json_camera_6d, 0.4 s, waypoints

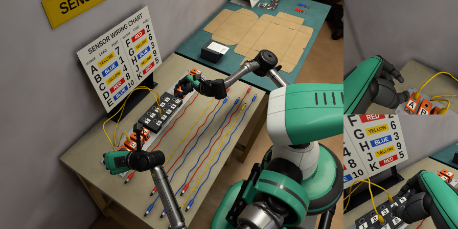R 23 -102 1078, -72 44 53, -9 -82 57, 10, tips 15 29 125, 15 65 126, 7 42 73, -10 41 66, -22 39 60. L -207 141 877, -23 0 97, 95 -20 23, 10, tips 15 -29 125, 15 -64 125, 7 -44 72, -10 -40 65, -21 -39 58. Base. Camera 1805, 2 -63 -78
{"right": {"position": [0.023, -0.102, 1.078], "rotation": [-0.688, -0.362, -0.630, -0.086, -0.820, 0.566], "gripper": 0.010, "thumb": [0.015, 0.029, 0.125], "index": [0.015, 0.065, 0.126], "middle": [0.007, 0.042, 0.073], "ring": [-0.010, 0.041, 0.066], "little": [-0.022, 0.039, 0.060]}, "left": {"position": [-0.207, 0.141, 0.877], "rotation": [-0.193, -0.980, -0.046, 0.953, -0.198, 0.228], "gripper": 0.010, "thumb": [0.015, -0.029, 0.125], "index": [0.015, -0.064, 0.125], "middle": [0.007, -0.044, 0.072], "ring": [-0.010, -0.040, 0.065], "little": [-0.021, -0.039, 0.058]}, "base": [0.000, 0.000, 0.000]}

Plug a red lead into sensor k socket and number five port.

{"right": {"position": [0.066, -0.134, 1.129], "rotation": [-0.862, 0.052, -0.504, -0.297, -0.858, 0.420], "gripper": 0.010, "thumb": [0.016, 0.029, 0.125], "index": [0.015, 0.064, 0.126], "middle": [0.007, 0.043, 0.074], "ring": [-0.010, 0.041, 0.066], "little": [-0.021, 0.039, 0.059]}, "left": {"position": [-0.197, 0.154, 0.891], "rotation": [-0.022, -0.931, 0.364, 0.979, 0.053, 0.195], "gripper": 0.010, "thumb": [0.015, -0.029, 0.125], "index": [0.015, -0.064, 0.125], "middle": [0.007, -0.044, 0.074], "ring": [-0.010, -0.040, 0.066], "little": [-0.021, -0.038, 0.059]}, "base": [0.000, 0.000, 0.000]}
